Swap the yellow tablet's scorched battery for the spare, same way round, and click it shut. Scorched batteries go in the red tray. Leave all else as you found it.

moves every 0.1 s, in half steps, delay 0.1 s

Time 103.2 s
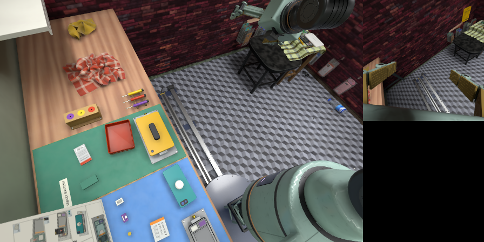C563 R582614423485566573590539482176e599442339

hold
R500504500
R500510500e500510500
R500522500e500522498
R500532500e500532496
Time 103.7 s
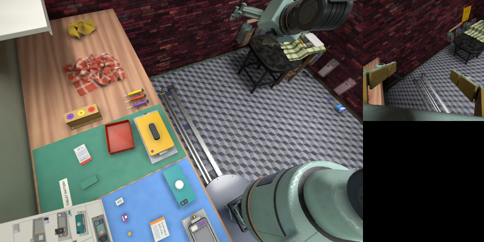C563 R582616423485566573590539482176e599443340

R500540500e500540500
R500548500e497546508
R500550500e497548512
R500544500e497544506
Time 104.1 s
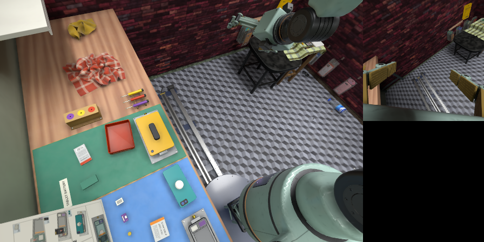C563 R582626423485566573590539482176e599452341

R500538500e500540500
R500540500e500540500
R500542500e500542500
R500538500e500538496
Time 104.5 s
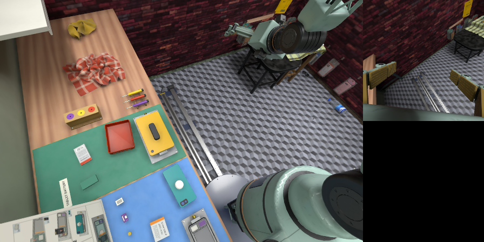C563 R582635423485566573590539482176e599462342

R500540500e500540498
R500542500e500542500
R500540500e500540498
R500538500e500540498
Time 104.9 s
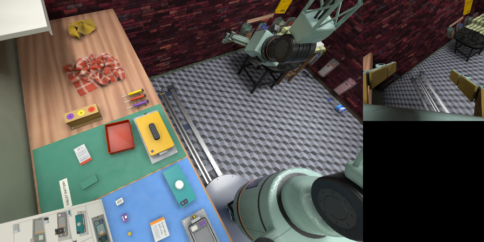C563 R582644423485566573590539482176e599471342

R500540500e500540500
R500542500e500540500
R500540500e500540498
R500540500e500540498
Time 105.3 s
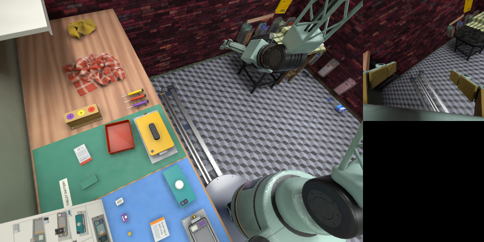C563 R582653423485566573590539482176e599480342

R500540500e500540500
R500540500e500540500
R500540500e500540498
R500536500e501536492
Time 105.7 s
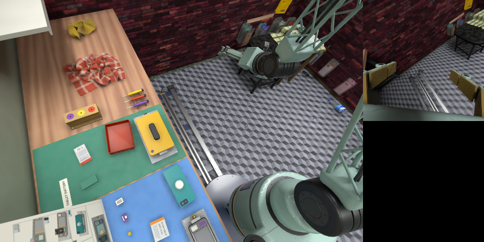C563 R582662423485566573590539482176e599488342

R500526500e504528482
R500514500e503516486
hold
hold
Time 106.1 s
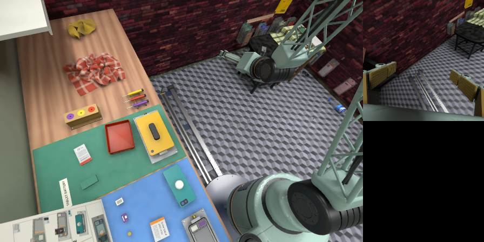C563 R582667423485566574590540482176e599495339

hold
hold
hold
R490500495500496500460
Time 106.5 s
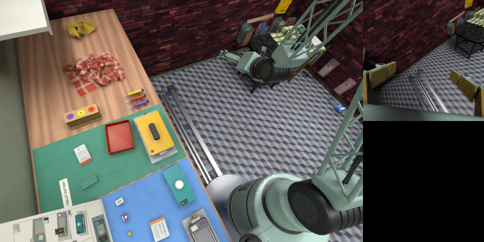C563 R582667423485566573590539482176e599495339

R477500488498488498460
R458496480498478496460
R442494474496470496500
R433494469496466496460
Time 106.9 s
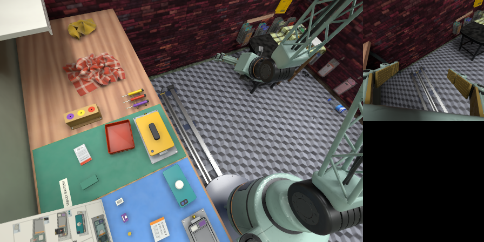C563 R576666420479567571593537492156e599494338

R429492467496464496460
R427492467496462496467
R427492465496460496500
R427494465496460496500
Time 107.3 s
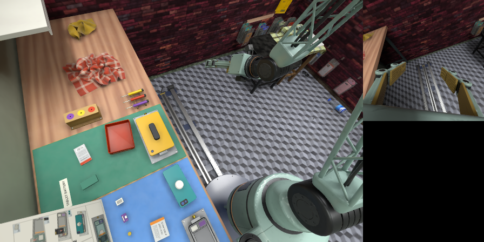C563 R560665412465570562593532516118e597491333

R429492467496460496500
R429492467498460496500
R431492463498460496500
R432492459498460496500
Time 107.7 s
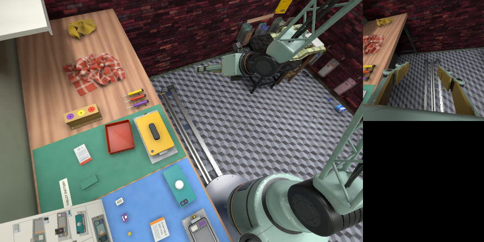C563 R544663405453573550587527541103e595489328

R434492458500460496500
R436494454500460496500
R438494452500462498500
R438492450500462498500
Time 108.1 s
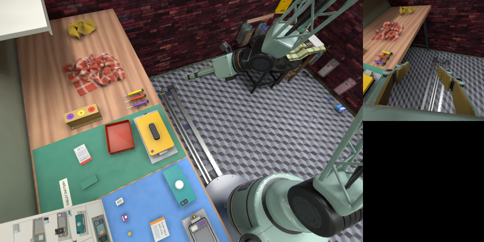C563 R530661395445575536573522564103e592488325

R441492446502460496500
R445492443502460496500
R447494441502462498500
R450494437502462498500
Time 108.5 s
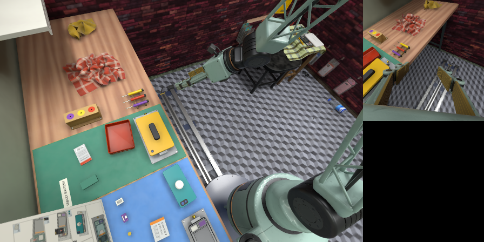C563 R518659383440577522553518583103e589487321

R450494435502460498500
R452492431504460498500
R454492429504462498500
R457490426504462498500
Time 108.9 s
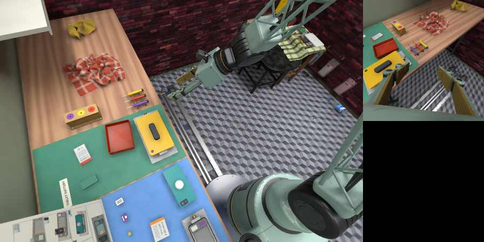C563 R507658369438578508529513595103e585486317

R457492426504462498500
R459492422504460500500
R461492420502460500500
R461492420502462500500
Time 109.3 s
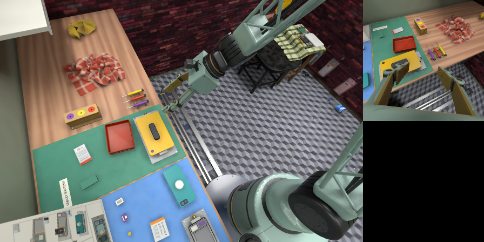C563 R498656352439579495501508600103e580485312

R461494420504462500500
R461494420504462502500
R459492422504462502500
R461492424504462502500
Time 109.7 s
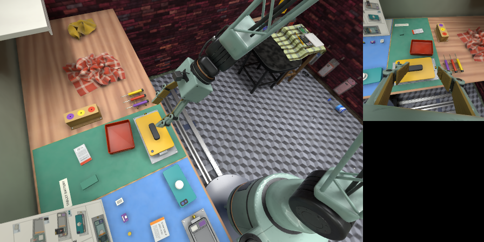C563 R490655335443580482474503597103e576484306

R466494431504466504500
R478506454502478504500
R490516477498488502500
R497516494
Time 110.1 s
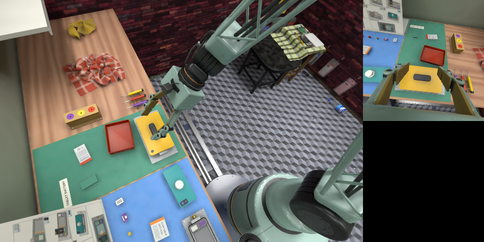C563 R484655322447581474455499589103e571484302

R498506500498498502500
hold
hold
hold
hold
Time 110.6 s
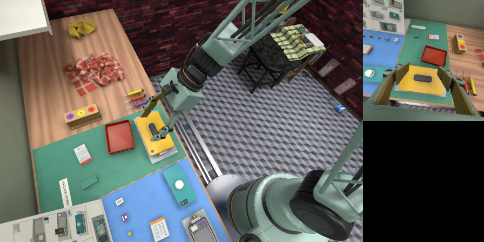C563 R483656322447580472454500589103e569485304

hold
R504512502500500500497
R506524505
R509538509
R513550511500502500500
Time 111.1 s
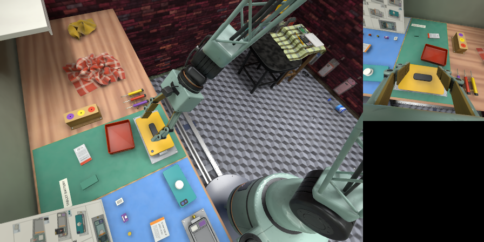C563 R484660323447580472454500589100e567487307

R509554511
R506548505
R502536502
R500524500
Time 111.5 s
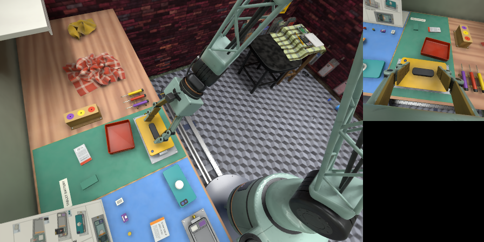C563 R486671325446580472454500589100e561493316

R500512498
hold
R500502498500500500490
R500502498500500500490
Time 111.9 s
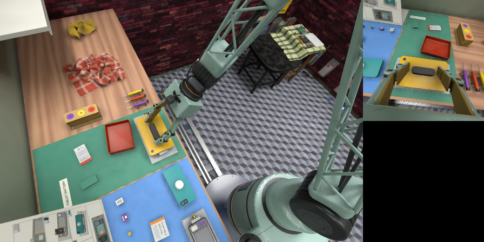C563 R486672325446580473455500589100e559494318

R500502498500500500490
R500504500500500498475
hold
hold
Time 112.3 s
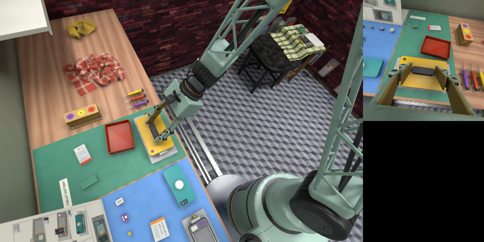C563 R486672325447580473455500589079e560494317

hold
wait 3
R498500498
R500490498
R500478498
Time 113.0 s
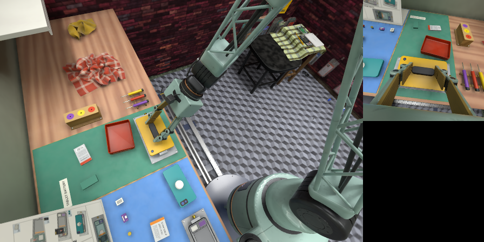C563 R486672325447580473455500589079e560494317

R500464496
R494458483500498500500
R487454463500496500500
R480468436500494500500
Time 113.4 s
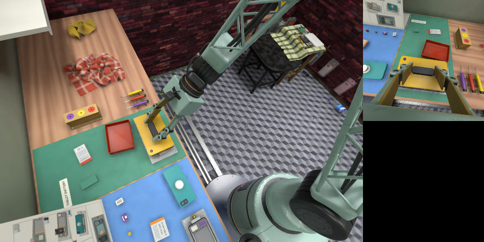C563 R485664322447580472454500589079e564490312

R474488413500492502500
R469500403498492502500
R471500401498492502500
R471500401496490502500
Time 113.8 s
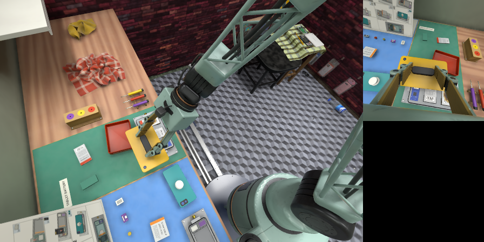C563 R479662303449581471450500587079e562486299

R471500401496490502500
R471506407498490502500
R479510430498492502500
R491506467
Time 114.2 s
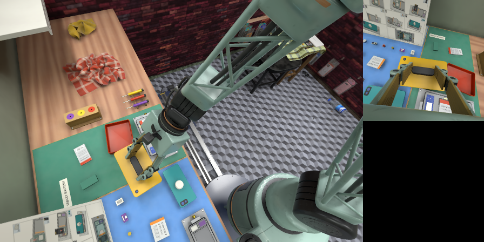C563 R473663283451581468444499583079e557485289

R499500494
hold
R500502502
hold
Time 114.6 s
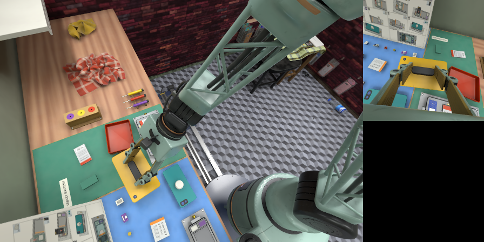C563 R473663280451580466443500582079e555486288

hold
R498508496500496500500
R497516490500490500500
R491534485500484500500
R492546483500482502500
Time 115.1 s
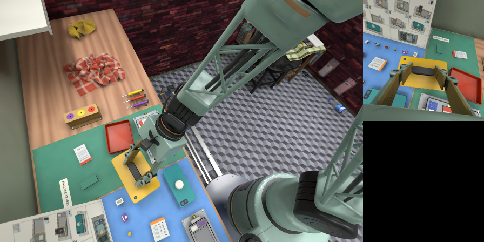C563 R472665279452580464441500580079e552488289

R493556487500488502500
R499552494
R500540500500500500500
R500524502500500498519
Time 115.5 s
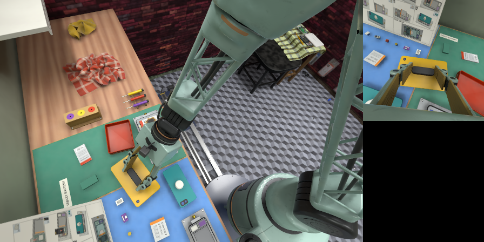C563 R471676277455580460433500575079e540496295

R500510500
hold
R500502500
hold
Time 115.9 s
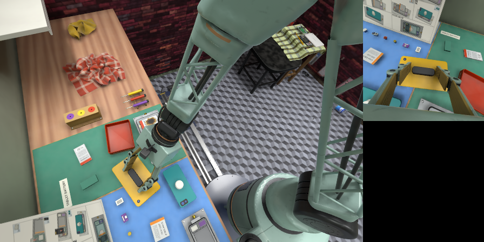C563 R471679277455580460433500575097e537498296

hold
hold
hold
R500484500
R500466500
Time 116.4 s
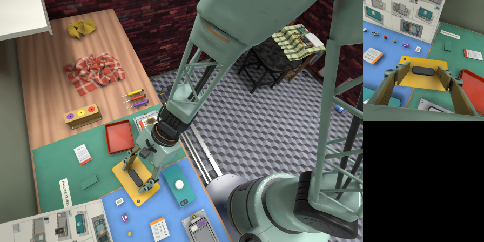C563 R471679277456580460433500575098e537498296

R503440506
R502426520500502500460
R509440553500506502460
R510468585500510502460
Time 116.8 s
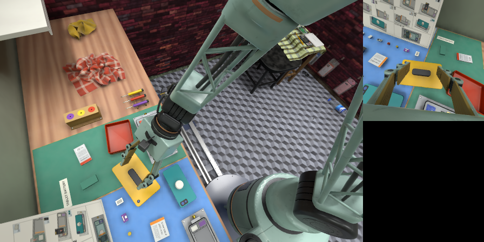C563 R472666280455580461434500576094e548490292

R512490604498512500467
R514496608498512500500
R514502610500514502500
R516502610500514500500
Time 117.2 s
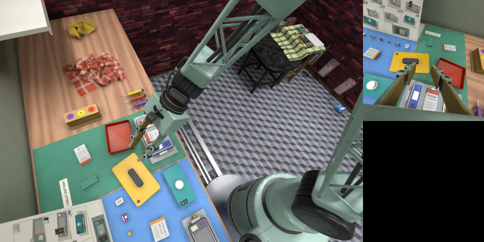C563 R474663302451579464441500581055e556489300

R516502608502514500500
R514502610502516500500
R514504604502516500500
R511506595502514500500
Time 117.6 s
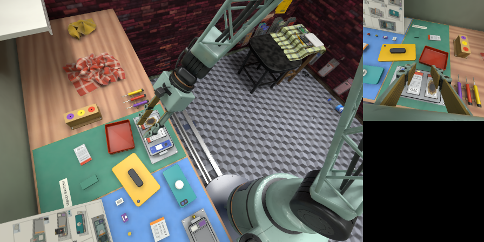C563 R478663326447578468450501587055e560492312

R508514563
R503522530
R499518508504504498500
hold
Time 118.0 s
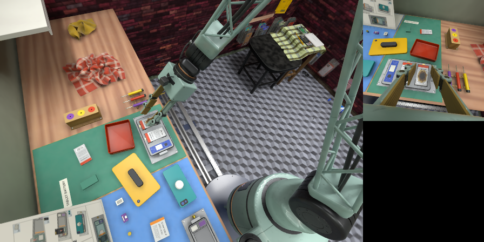C563 R479666338445578471454501589055e561495321

hold
hold
R500502500500500500500
hold
